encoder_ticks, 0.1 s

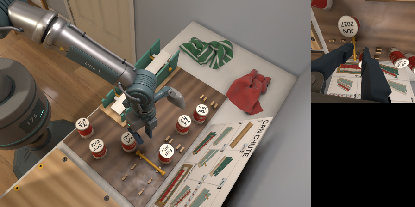R joints -4 40 83 -6 51 42, 689 21 136, 11 -8 -99, 56 83 0, 26. Torso joints 199. Base. Camera 786 -282 885, -13 50 -86, 94 33 5
2005,2501,2987,1974,2632,2521,26,199,0,0,2048

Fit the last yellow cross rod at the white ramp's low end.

2045,2516,3001,1976,2557,2347,26,199,0,0,2048
